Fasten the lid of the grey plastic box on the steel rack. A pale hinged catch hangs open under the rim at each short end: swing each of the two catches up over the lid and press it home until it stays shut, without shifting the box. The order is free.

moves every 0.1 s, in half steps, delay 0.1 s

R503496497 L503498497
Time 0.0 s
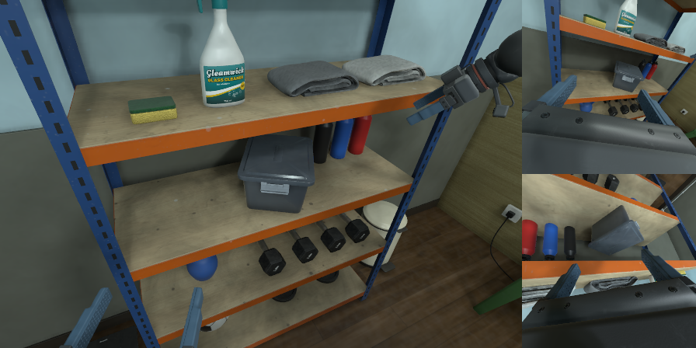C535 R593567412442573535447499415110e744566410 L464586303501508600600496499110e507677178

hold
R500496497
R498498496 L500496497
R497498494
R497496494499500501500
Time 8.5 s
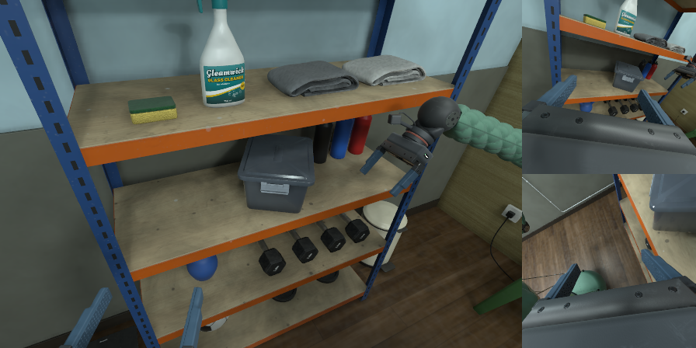C535 R576608395441576472473514595110e726610425 L464586303501508600600496499110e507676178

R504498498499504499500e500490503
Re499490504
hold
R501496499
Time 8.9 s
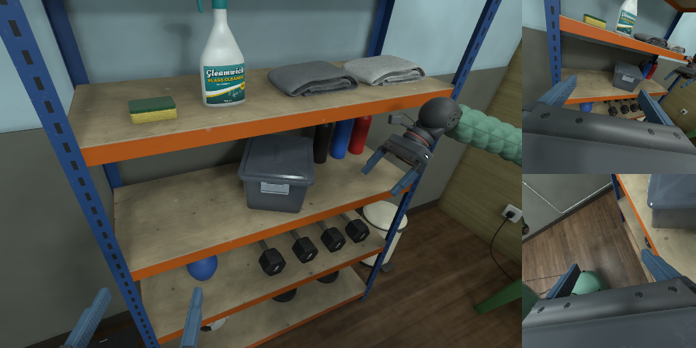C535 R577608395441576472475515596110e726610425 L464586303501508600600496499110e506676178

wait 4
R501496496
R503494494
hold
hold
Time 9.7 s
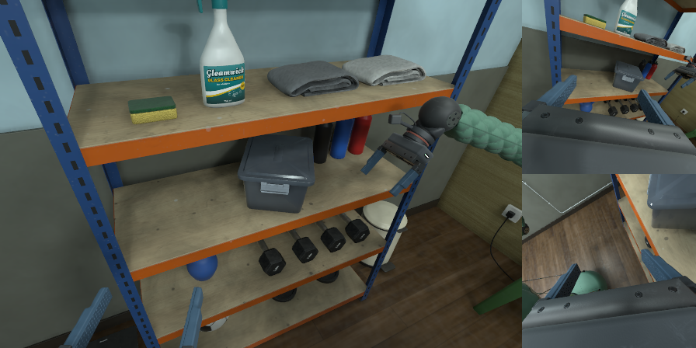C535 R577608395441576472474515596110e727610425 L464586303501508600600496499110e506677178

hold
hold
Re490508505
Re483520506
Re483522506
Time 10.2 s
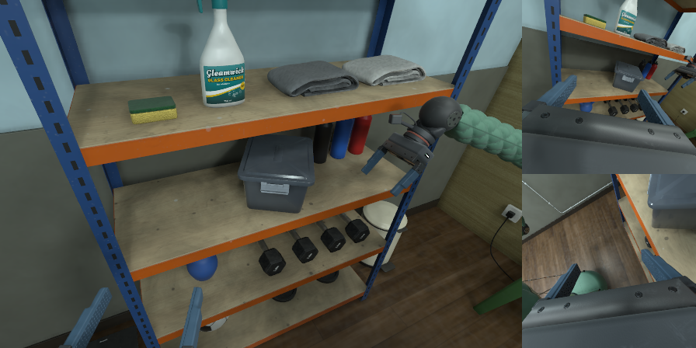C535 R577608395441576472474515596110e726611425 L464586303501508600600496499110e506676178

R503496497e485522505
Re485522505
Re485522505
Re480522506
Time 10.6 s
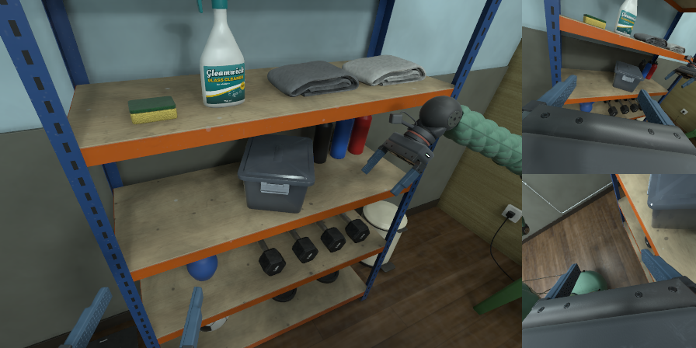C535 R577608395441576472475515596110e724617426 L464586303501508600600496499110e507676178

Re482522505
Re482524505
Re482522505
Re480522504
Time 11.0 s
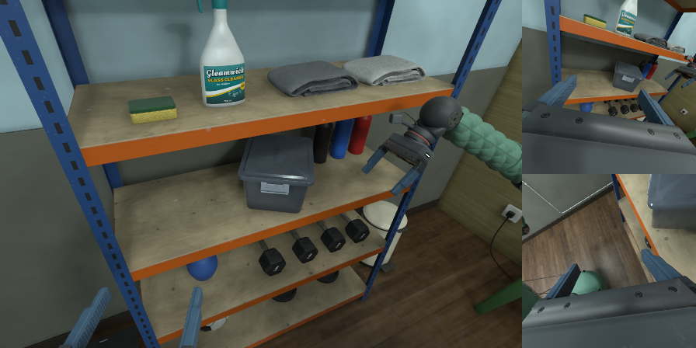C535 R577608395441576472474515596110e720625426 L464586303501508600600496499110e506677178

Re480524504
Re480524504
Re477526504
Re477526504
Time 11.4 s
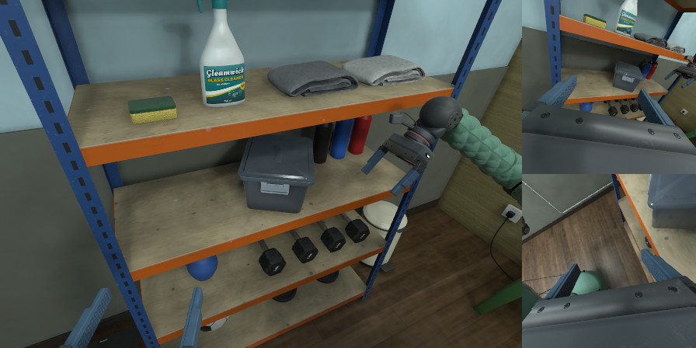C535 R577608394441576472474515596110e716632426 L464586303501508600600496499110e506676178

Re476526502
Re476526502
Re475528501
Re477520501
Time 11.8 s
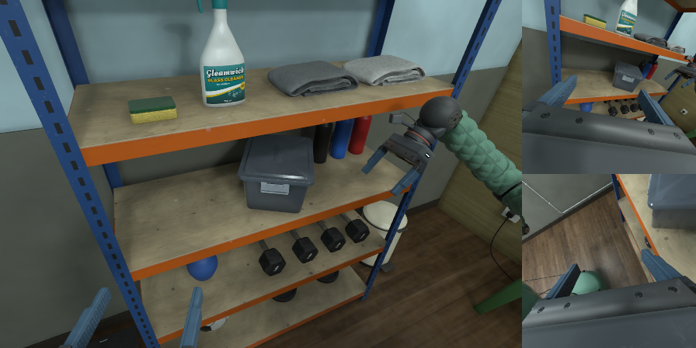C535 R577608395441576472474515596110e711639426 L464586303501508600600496499110e506676178

hold
hold
hold
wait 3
Re500492500 Le504500504
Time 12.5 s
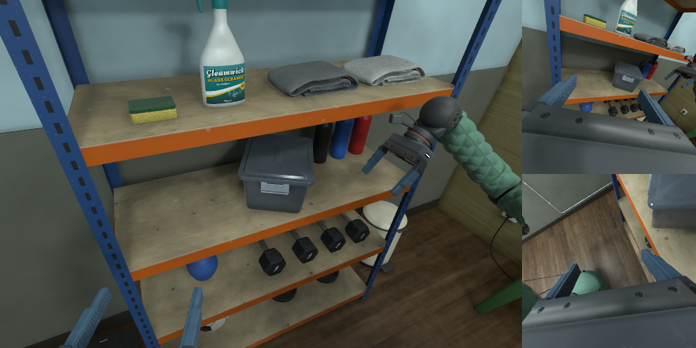C535 R577608394441576472474515596110e710640426 L464586303501508600600496499110e507676178

L501498496
Re504490496 Le508496500
R500500497e505488494 Le510494498
Re505486494 L503498497e511492500
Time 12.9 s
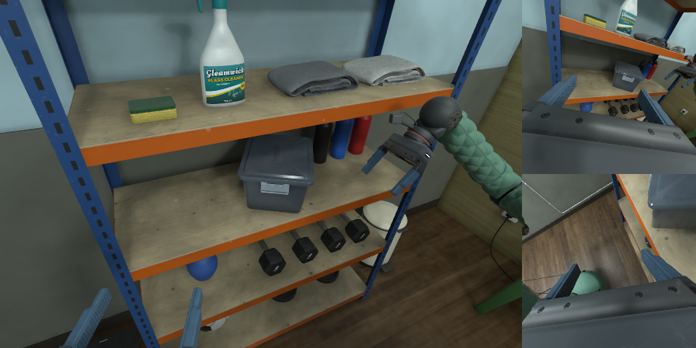C535 R577608395441576472474515596110e710640425 L464586303501508600600496499110e508676177

Re505488494 Le513494501
R503496497e505486491 Le513490501
Re507486490 Le514488499
Re508484488 Le515488498
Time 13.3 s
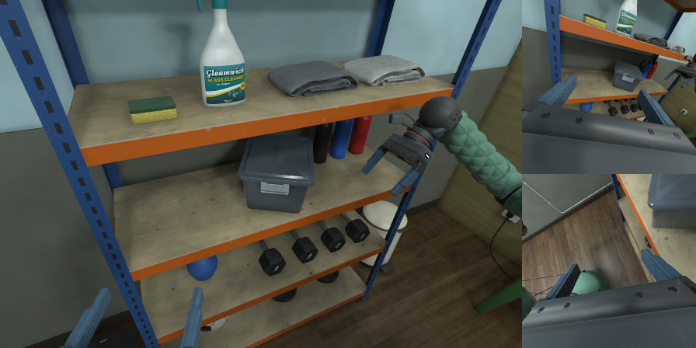C535 R577608395441576472474515596110e712638421 L464586303501508600600496499110e511673176

Re508482488 Le517486497
Re509480487 Le518484498
Re511480485 Le518484498
Re511478485 Le520482496
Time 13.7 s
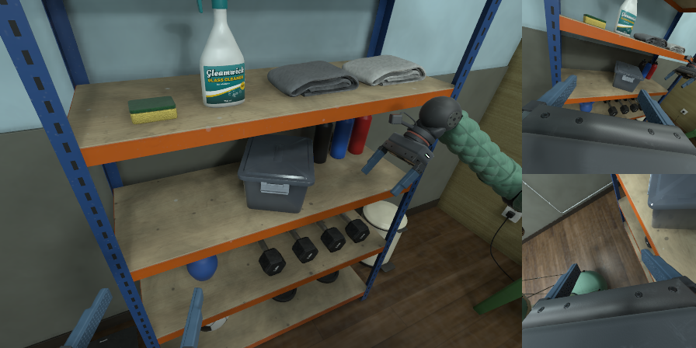C535 R577608394441576472474515596110e715635418 L464586303501508600600496499110e515670174

R501498499e509476484 Le521480498
Re511474483 Le523478496
Re511474483 Le523478496
Re511474483 Le524478498
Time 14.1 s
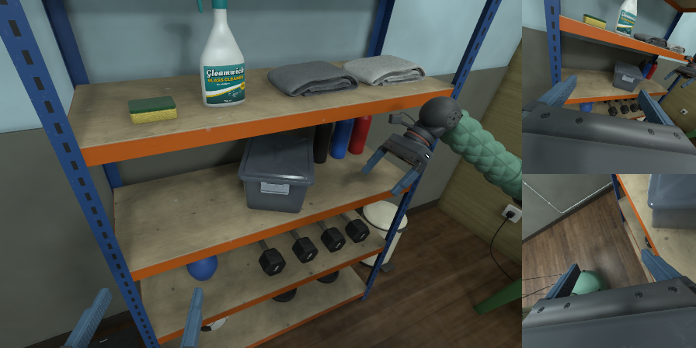C535 R577608395441576472474515596110e717631414 L464586303501508600600496499110e519666173

Re511472483 Le523478499
Re511470483 Le521476498
Re509472484 Le521476498
Re508472486 Le521476498
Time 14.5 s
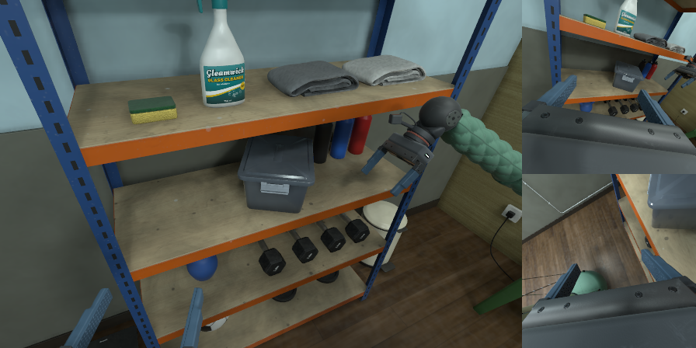C535 R577608395441576472474515595110e721625408 L464586303501508600600496499110e526660171

Re509470484 Le520474499
Re509470484 Le520474499
Re508470486 Le521474501
Re507470487 Le518474501
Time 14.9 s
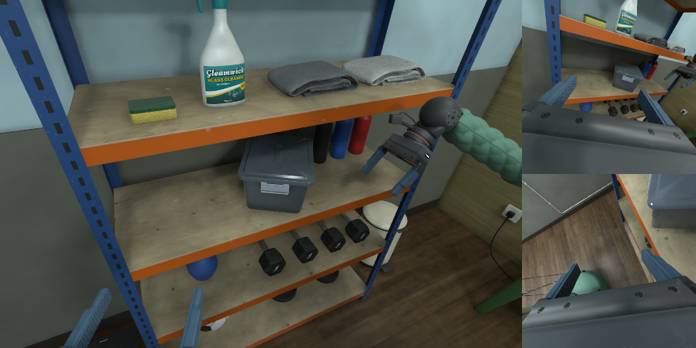C535 R577608395441576472474515596110e723621405 L464586303501508600600496499110e530656170

Re507468487 Le518474501
Re507468487 Le518474501
Re507470487 Le518472501
Re504468487 Le520472502
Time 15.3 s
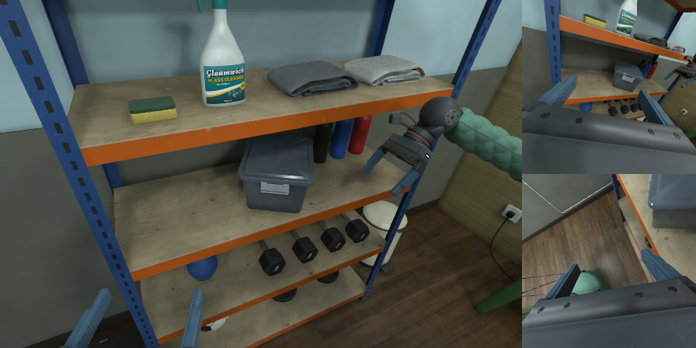C535 R577608395441576472474515596110e725615400 L464586303501508600600496499110e534650169

Re504468487 Le519472504
Re504468487 Le517470502
Re504468487 Le517470502
Re502468489 Le519470504
